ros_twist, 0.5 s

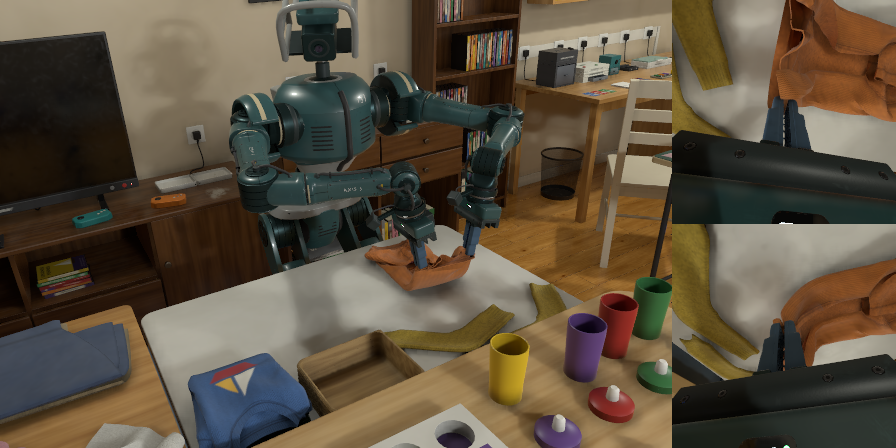R 492 -16 874, 2 19 -98, -99 11 0, 4. L 506 111 874, -2 -18 -98, -99 12 -1, 4. Base. Camera 1392 -679 1496, -81 41 -42, 47 88 -6

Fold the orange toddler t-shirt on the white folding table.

right_twist: {linear: {x: -0.112, y: 0.010, z: 0.058}, angular: {x: 0.00, y: 0.00, z: 0.00}}
right_gripper: {position: 0.006}
left_twist: {linear: {x: -0.111, y: 0.008, z: 0.058}, angular: {x: 0.00, y: 0.00, z: 0.00}}
left_gripper: {position: 0.000}
cmd_vel: {linear: {x: 0.000, y: 0.000}, angular: {z: 0.000}}
